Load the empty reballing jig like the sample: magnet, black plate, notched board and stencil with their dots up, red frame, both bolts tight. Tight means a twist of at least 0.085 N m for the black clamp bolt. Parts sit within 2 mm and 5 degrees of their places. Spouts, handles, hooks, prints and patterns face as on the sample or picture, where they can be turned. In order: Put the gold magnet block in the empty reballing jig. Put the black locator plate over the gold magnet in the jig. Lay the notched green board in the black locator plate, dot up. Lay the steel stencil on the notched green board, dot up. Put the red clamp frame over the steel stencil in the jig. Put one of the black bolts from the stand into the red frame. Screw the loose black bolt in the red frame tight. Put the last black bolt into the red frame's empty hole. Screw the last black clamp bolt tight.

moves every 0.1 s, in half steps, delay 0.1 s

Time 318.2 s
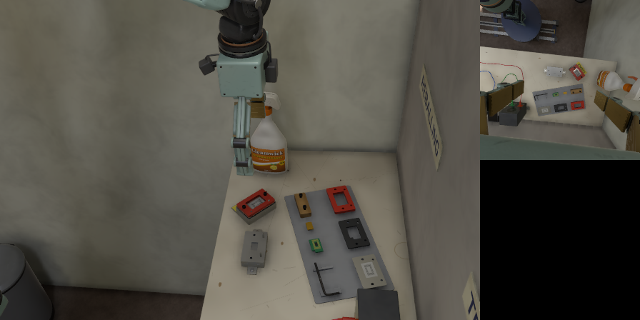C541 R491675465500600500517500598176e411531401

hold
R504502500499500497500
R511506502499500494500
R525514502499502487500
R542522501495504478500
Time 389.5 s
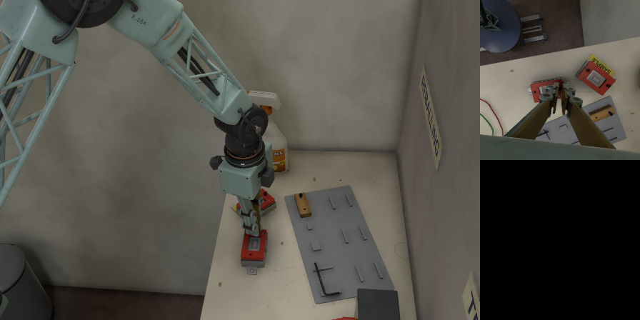C541 R487743465501600500557500582007e437559425

R497500501502582501500
R497500501502582501500
R497500501502582501500
R497500501502582501500
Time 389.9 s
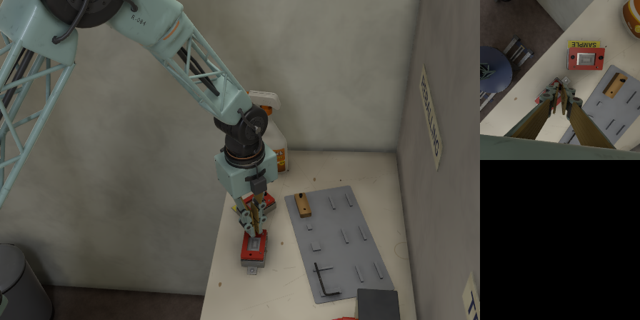C541 R487743465500600500594500535007e437559425

R497500501502582501500
R497500501502582501500
R497500501500582500500
R499500502502572501500
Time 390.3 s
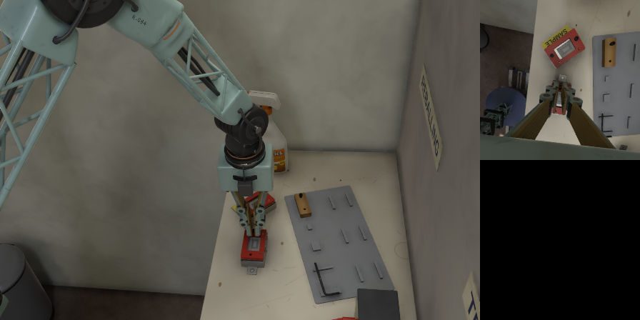C541 R486743465501600500597499475007e437559425

R499500502502556501510
R499500502500536500507
R499500502500518500500
R500502500
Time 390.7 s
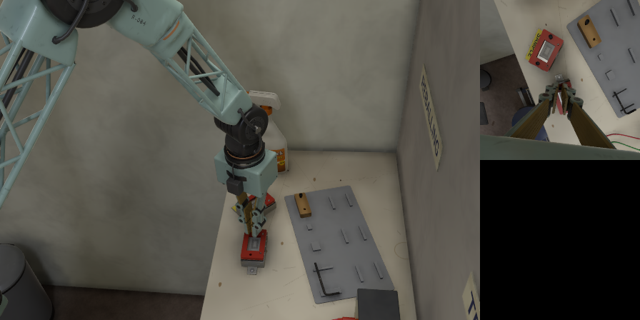C541 R486742466500600500582500442017e437559425

hold
hold
hold
hold
R500498500500484500500
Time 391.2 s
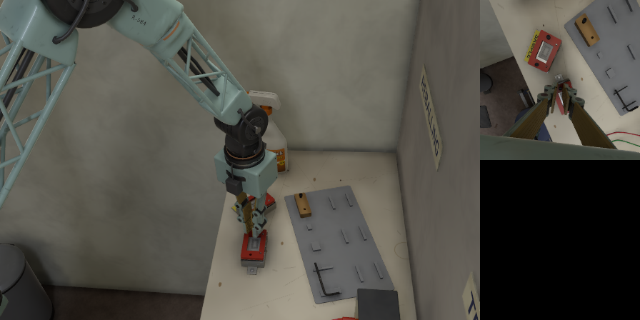C541 R486743465500600500581500442014e437559425

R500498500500464500500
R500498500500442500500
R500498500500426500500
R500500500500418500500
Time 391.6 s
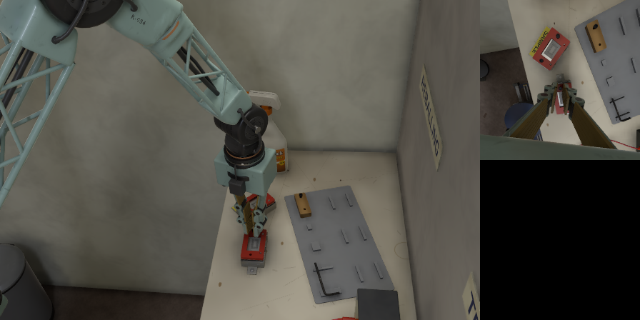C541 R486742465500600500595500469014e437559424

R500500500500418500500
R500500500500418500500
R500500500500418500500
R500500500500418500500
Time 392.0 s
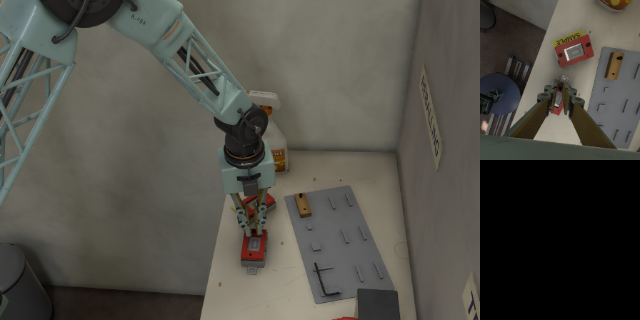C541 R486742465500600500593500536014e437559424

R500500500500418500500
R500500500500416500500
R500500500500416500500
R502500501500418500500
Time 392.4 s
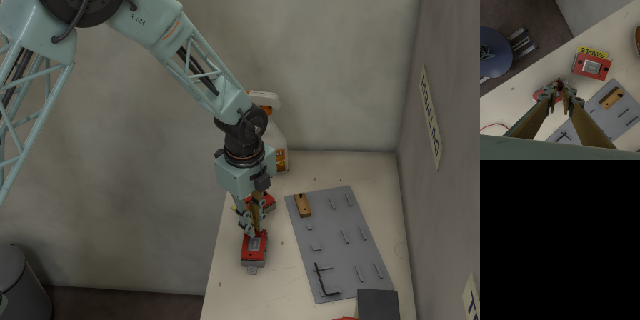C541 R486742465500600500562500579014e437559424

R500500500500418500500
R500500500500418500500
R500500500500418500500
R500500500500418500500
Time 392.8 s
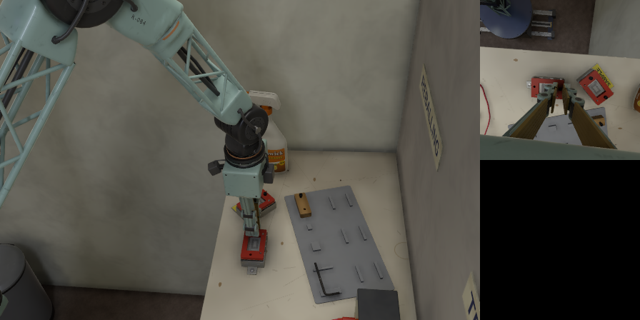C541 R486742466500600500499500600014e437559424

R500500500500418500500
R500500500500418500500
R500500500498418499500
R500500500498418499500
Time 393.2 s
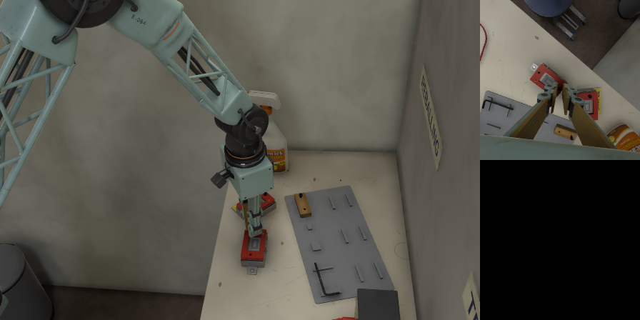C541 R486742466500600500448500586014e437559424

R500500500500416500500
R500500500500416500500
R500500500500418500500
R500500500500418500500
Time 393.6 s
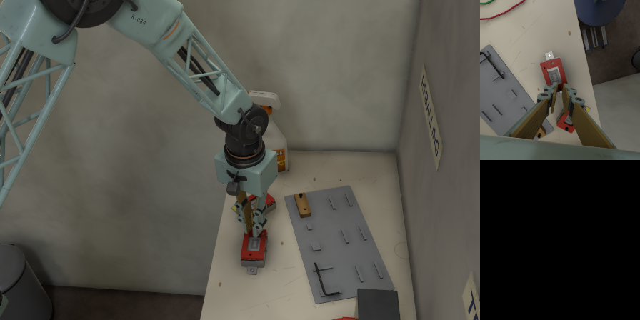C541 R486742466500600500406500533014e437559424

R501500498500418500500
R500500500500418500500
R499500502500418500500
R500500500500418500500
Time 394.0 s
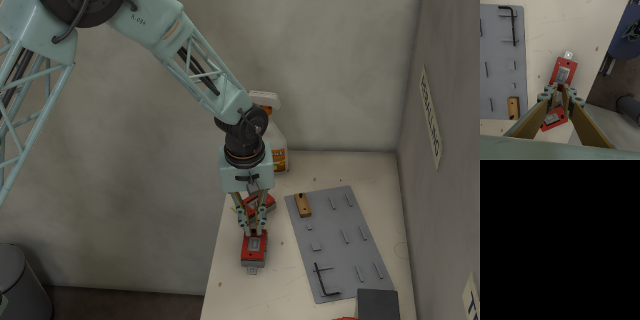C541 R486742465500600500402500481014e437559424

R500500500500418500500
R500500500500418500500
R500500500500418500500
R500500500500418500500
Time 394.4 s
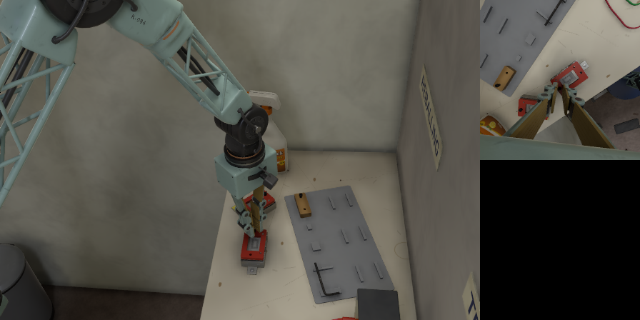C541 R486742466500600500430500429014e437559424

R500500500500418500500
R500502500500428500500
R500502500500444500486
R500502500500464500500
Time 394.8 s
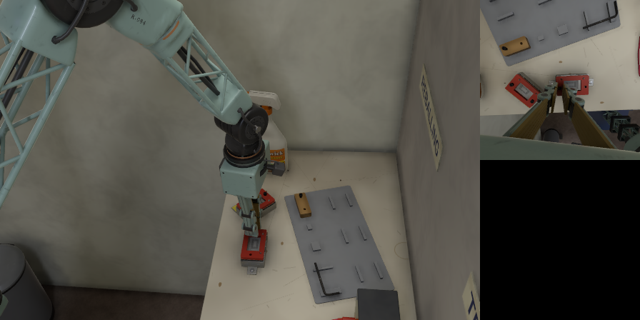C541 R486743466500600500482500402014e437559425

R500502500500482500500
hold
hold
hold
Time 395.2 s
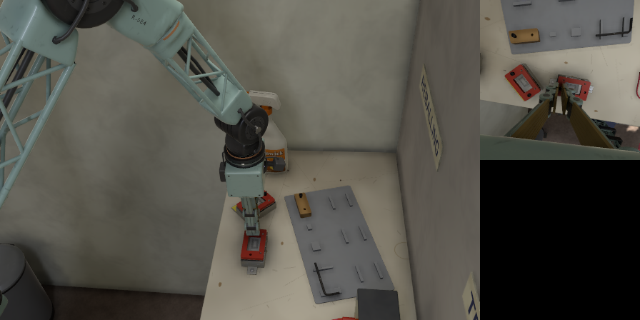C541 R486743466500600500490500400007e437559425

hold
R500502500500516500500
R500502500500536500500
R500502500500558500500
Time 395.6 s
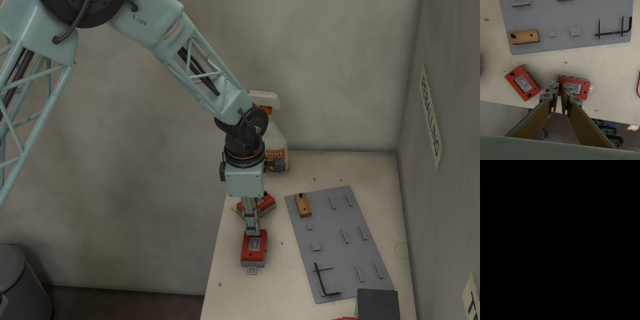C541 R486743466500600500482500402007e437559425

R500502500500574500500
R500502500500582500500
R501502498500584500500
R499502497500582500500
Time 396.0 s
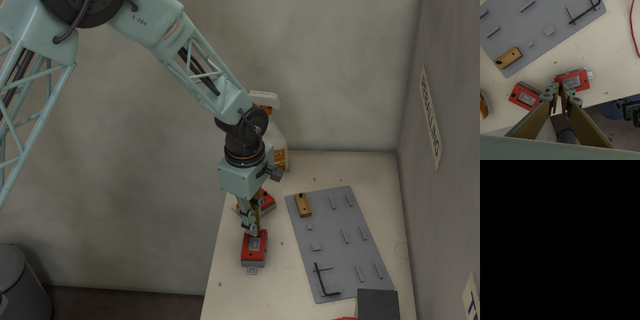C541 R486743466500600500429500430007e437559425

R499502497500582500500
R498500499500582500500
R498500499500584500500
R499500497500584500500
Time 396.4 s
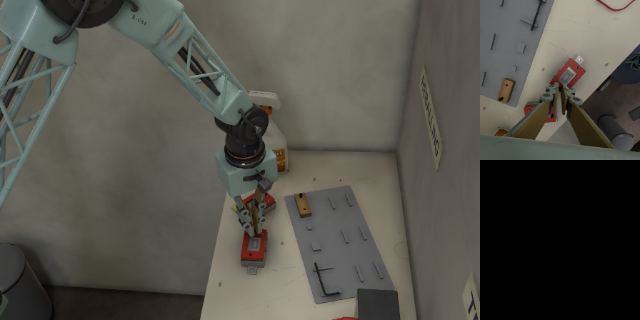C541 R486743466500600500402500482007e437559425

R499500497500584500500
R498500496500582500500
R497500498500582500500
R497500498500582500500
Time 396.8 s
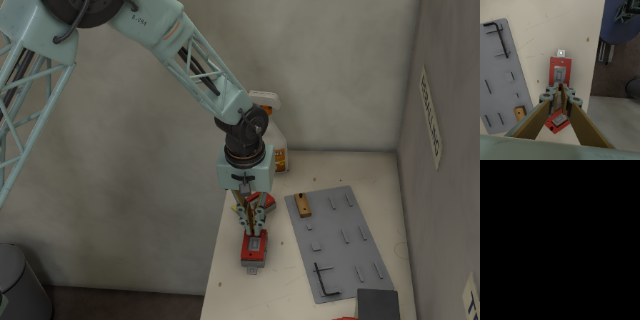C541 R487743466500600500406500535007e437559425

R497500498500584500500
R497500498499584502500
R497500498499582502500
R497500498500582500500
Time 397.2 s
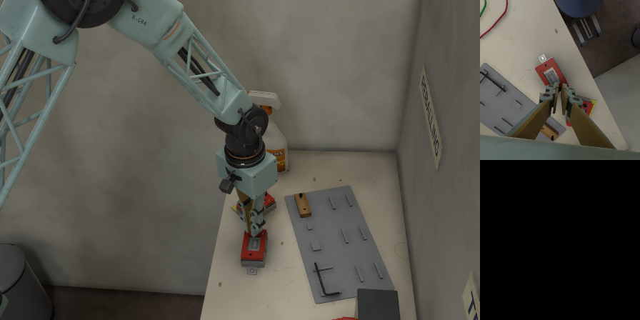C541 R487743466500600500449500586007e437559425

R497500498500584500500
R497500498502584501500
R496500500502582501500
R496500500501582503500
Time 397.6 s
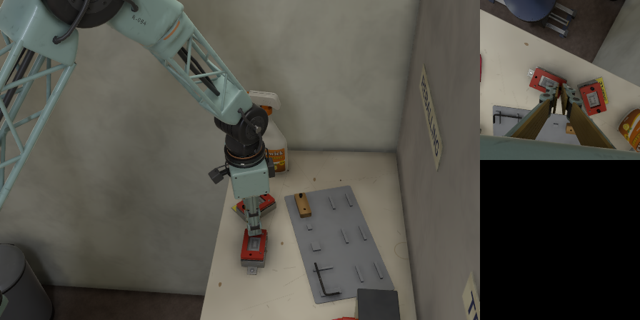C541 R487743466501600500500500600007e437559424

R496500500499582502500
R496500500502582501500
R496500500502582501500
R497500501501584503500
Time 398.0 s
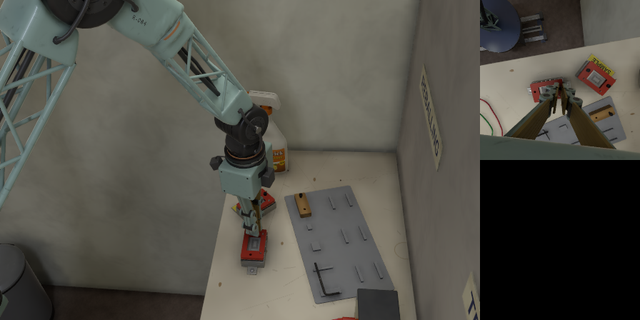C541 R487743465501600500557499582007e437559424

R497500501499584502500
R497500501502582501500
R496500502502582501500
R497500501502582501500
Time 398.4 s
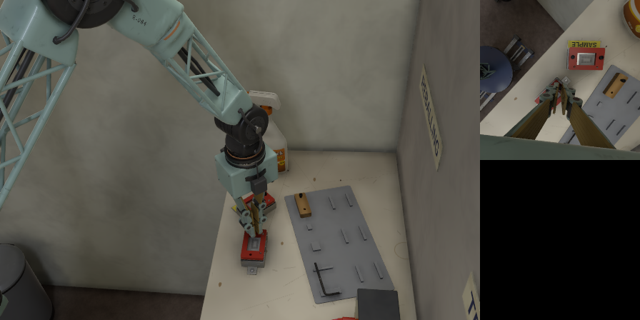C541 R487743465500600500594500535007e437559424

R497500501500582500500
R499500502500584500500
R499500502502584501500
R499500502500572500500
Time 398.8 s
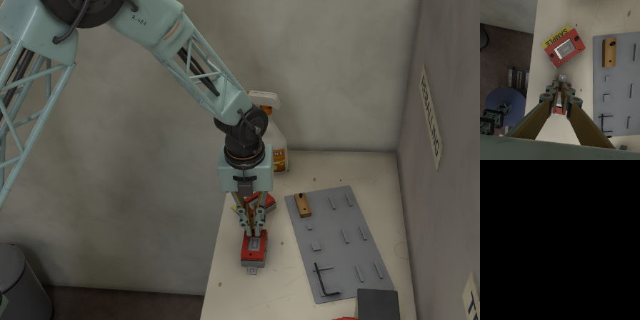C541 R486743465500600500597500475007e437559425

R499500502500556500510
R499500502502534501507
R499500502502516501500
R500502500500506500500
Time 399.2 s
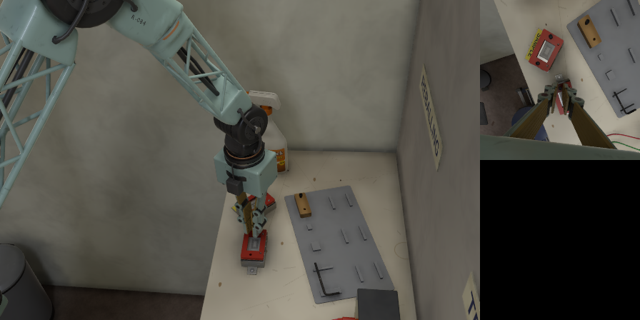C541 R486743465500600500582500442014e437559424

hold
hold
hold
hold
hold
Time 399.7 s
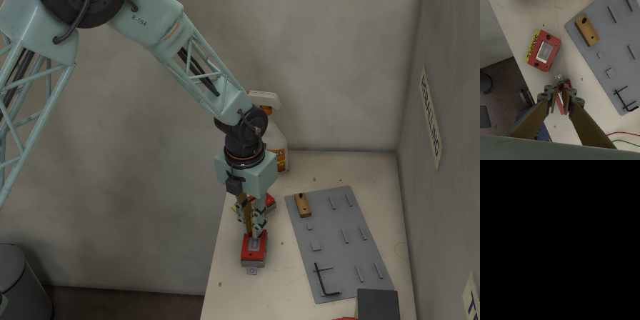C541 R486743465500600500581500442014e437559425

R500498500500484500500
R500496500500464500500
R500496500500442500500
R500498500500426500500
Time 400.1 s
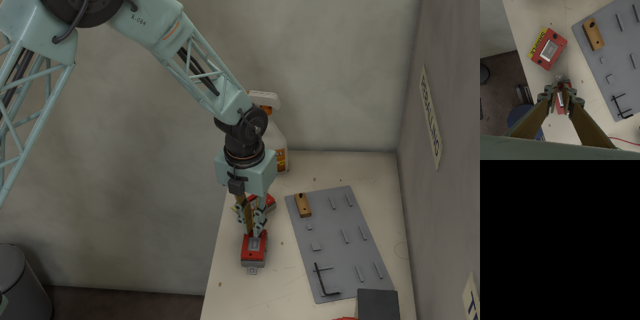C541 R486742465500600500593500463014e437559424

R500500500500418500500
R500500500500418500500
R500500500500418500500
R500500500500418500500
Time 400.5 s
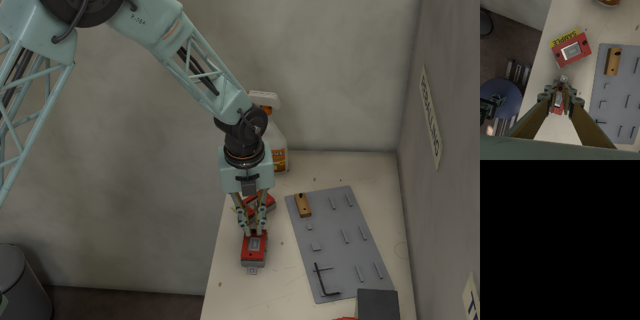C541 R486742465500600500598500522014e437559424

R500500500500418500500
R500500500500418500500
R500500500500416500500
R500500500500418500500
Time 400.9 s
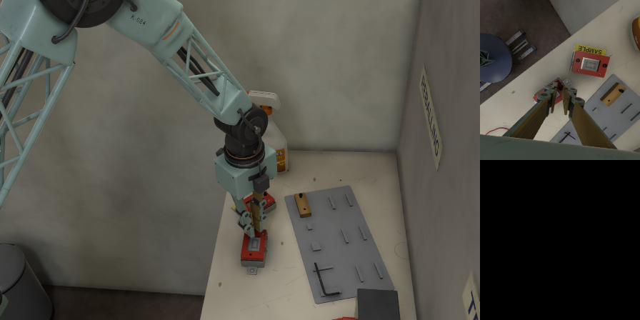C541 R486742465500600500568500574014e437559424

R500500500500418500500
R500500500500418500500
R500500500500418500500
R500500500498418499500
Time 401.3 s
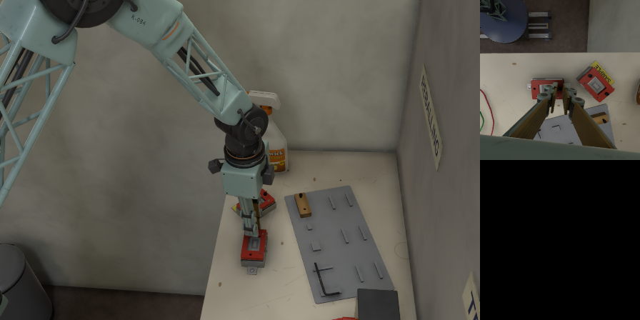C541 R486742465500600500507500600014e437559424

R500500500498416499500
R499500502500416500500
R500500500500418500500
R500500500500418500500
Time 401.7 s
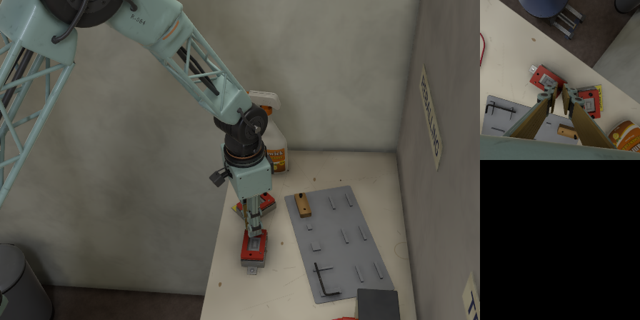C541 R486742465500600500448500586014e437559424

R500500500500418500500
R500500500500418500500
R500500500500418500500
R500500500500418500500
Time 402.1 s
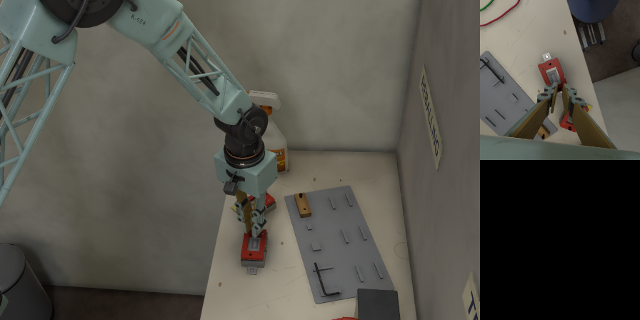C541 R486742466500600500412500548014e437559424

R500500500500418500500
R500500500500418500500
R500500500500416500500
R500500500500416500500
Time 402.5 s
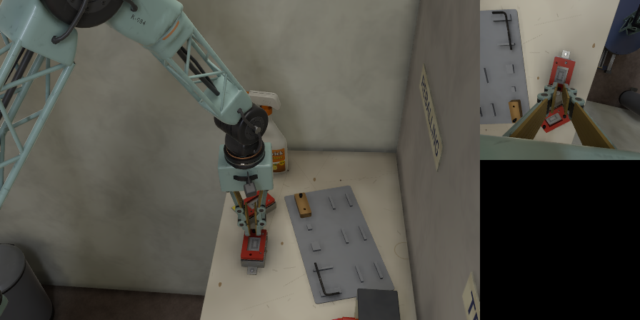C541 R486742466500600500402500481014e437559424

R500500500500418500500
R500500500500418500500
R500500500500418500500
R500500500500418500500
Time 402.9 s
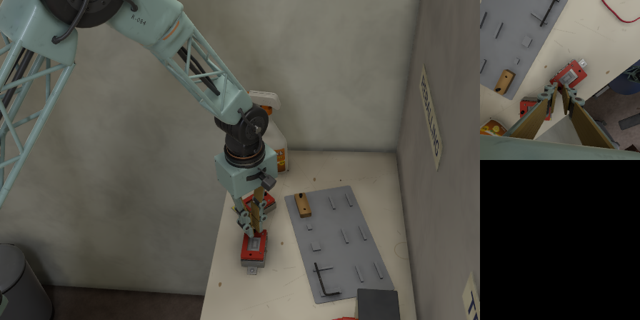C541 R486742466500600500430500429014e437559424

R500500500500418500500
R500500500500418500500
R500502500500428500500
R500502500500444500486
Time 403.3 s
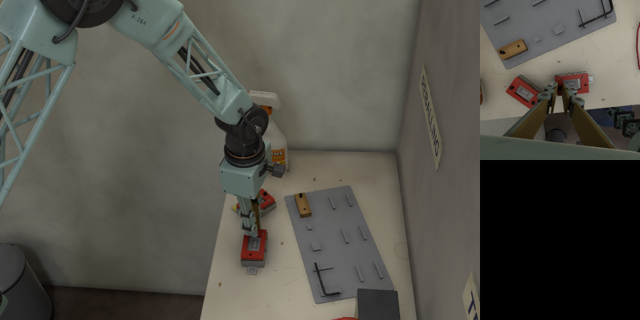C541 R486742466500600500473500404014e437559424

R500502500500466500500
R500502500500484500500
R500502500500494500500
hold
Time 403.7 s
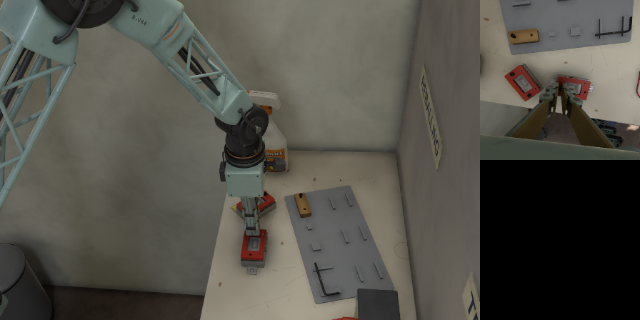C541 R486743466500600500490500400007e437559425

hold
R500502500500518500500
R500502500500536500500
R500502500500558500500
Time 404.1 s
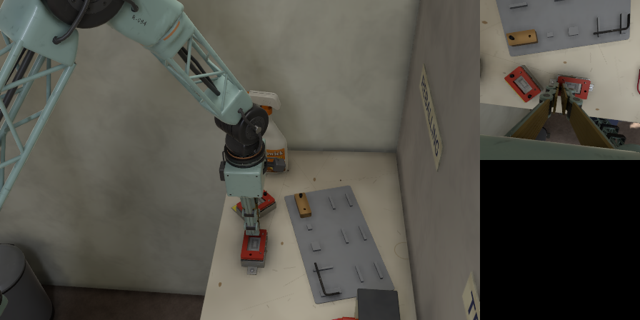C541 R486743466500600500473500404007e437559425

R500502500500574500500
R500502500500582500500
R501502498500584500500
R499502497500584500500
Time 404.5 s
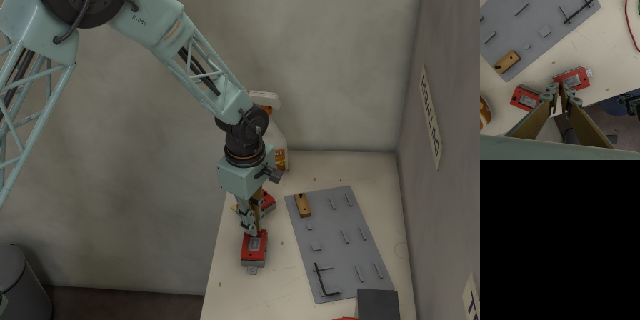C541 R486743466500600500424500436007e437559425

R499502497500584500500
R499502497500584500500
R499502497500584500500
R499502497500584500500
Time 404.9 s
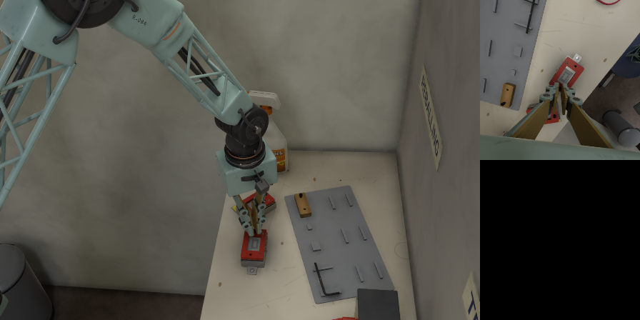C541 R486743466500600500401500484007e437559425

R498500496500584500500
R498500496499584502500
R497500498499584502500
R497500498499584502500
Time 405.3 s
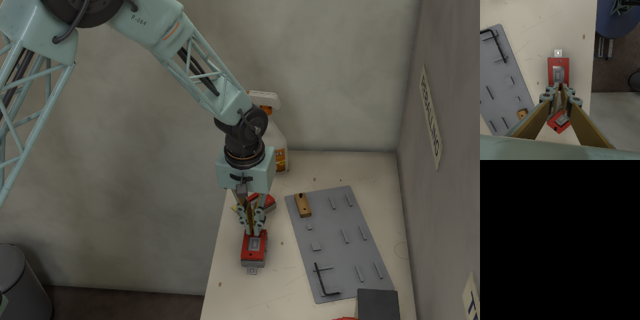C541 R487743466500600500410500544007e437559424

R497500498499582502500
R497500498499582502500
R497500498499584502500
R497500498500584500500
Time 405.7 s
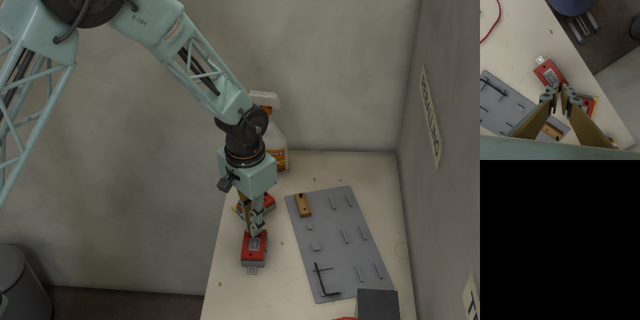C541 R487743466501600500458500591007e437559425

R497500498502584501500
R496500500501584503500
R496500500501584503500
R496500500499584502500
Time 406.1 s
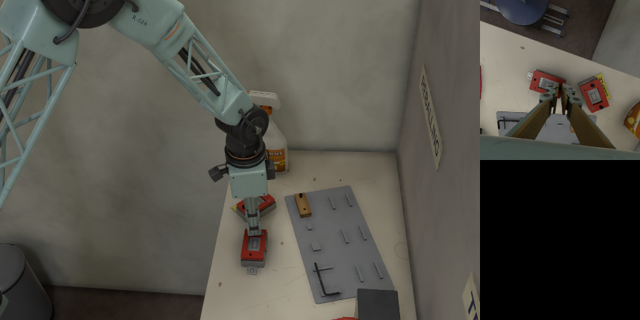C541 R487743465500600500511500599007e437559424

R496500500500584500500
R496500500500584500500
R494500501502584501500
R494500501502584501500
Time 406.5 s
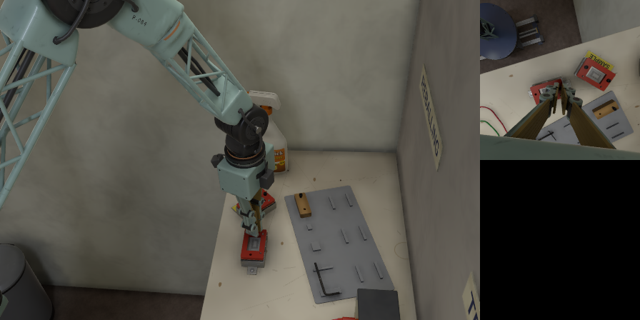C541 R487743465501600500565500576007e437559425

R496500502502586501500
R496500502501584503500
R496500502501570503500
R497502501502550501500
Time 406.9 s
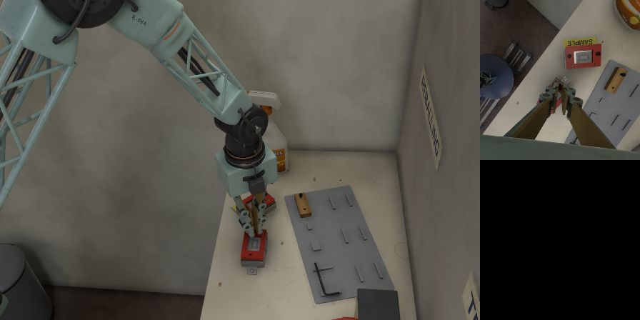C541 R487743466500600500596500529008e437559425

R497502501500528500500
hold
R498502499499502502500
hold
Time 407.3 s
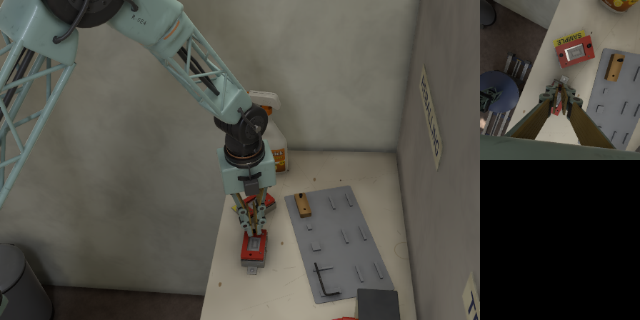C541 R486743466500600500599500517008e437559425

hold
R498502499500500500510
R498502499500500500506
hold
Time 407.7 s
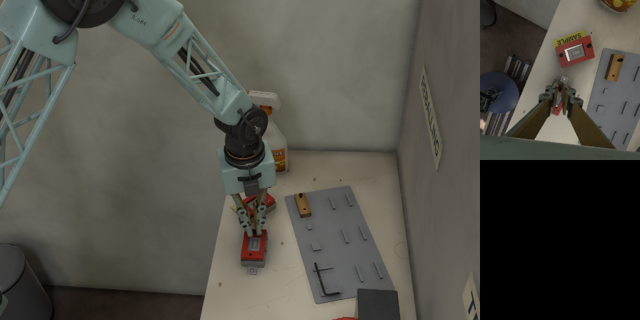C541 R486743465500600500599500517018e437559425

hold
R500498500
R500494500
R500490500
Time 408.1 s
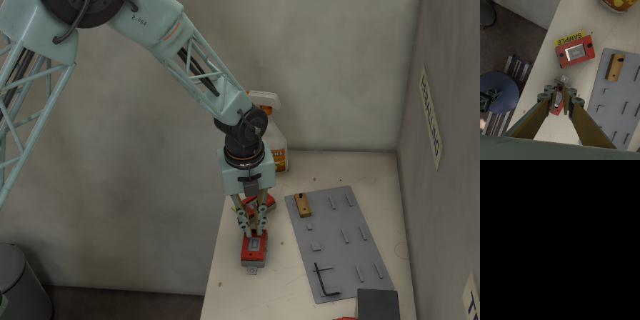C541 R486742465500600500599500517014e437559424

R502484501500498500500
R502480504500494500503
R511484512500482500500
R524494522500466500506
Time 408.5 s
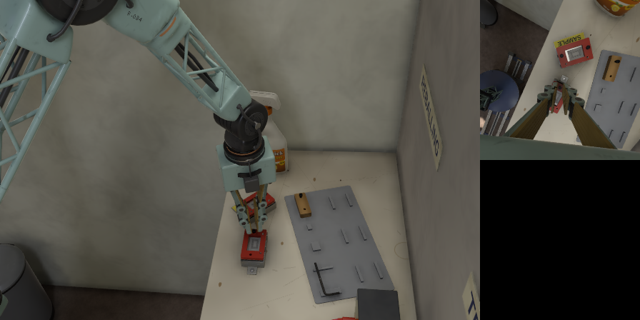C541 R487739466501600500597499523017e435557424

R540502537499446502500
R553502548500432500500
R558502553500426500500
R558500553501424498500
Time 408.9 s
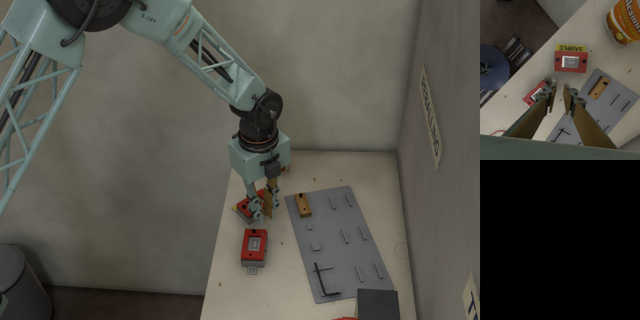C541 R497739476499600499577501563020e440564428

R559500556501424498500
R559500556501424498500
R561502557503424499500
R560502555504424498500
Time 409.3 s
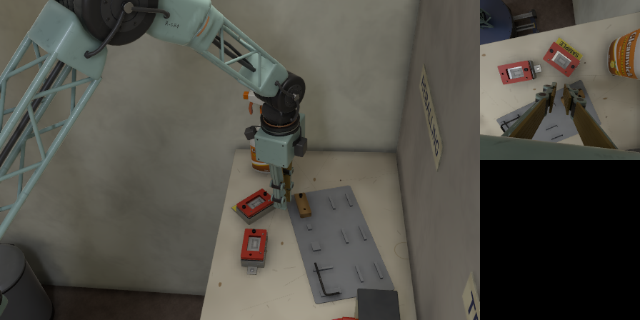C541 R511739489498600499525502597020e445573433

R553502548504430498500
R542502538502440497500
R527502524502460497500
R513504513502480497500
